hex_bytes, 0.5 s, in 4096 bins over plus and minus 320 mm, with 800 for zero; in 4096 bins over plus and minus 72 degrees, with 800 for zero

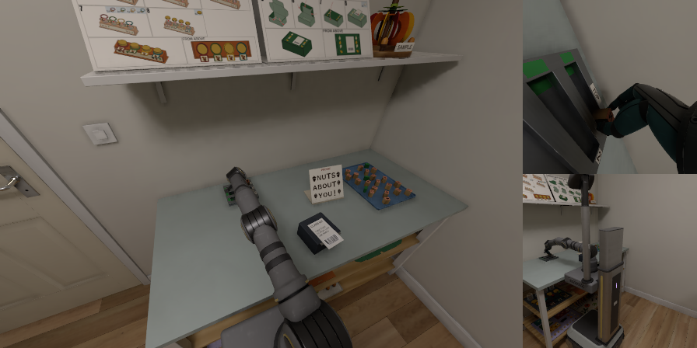R -93 644 750, 35 90 26, -36 -13 92, 11, tips 12 24 105, 12 57 106, 6 38 52. Base. Camera 677, 0 62 79, 100 0 0

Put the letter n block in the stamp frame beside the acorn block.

8027FE802800800800CA87FE7DB8007FF81D803800800800800800800
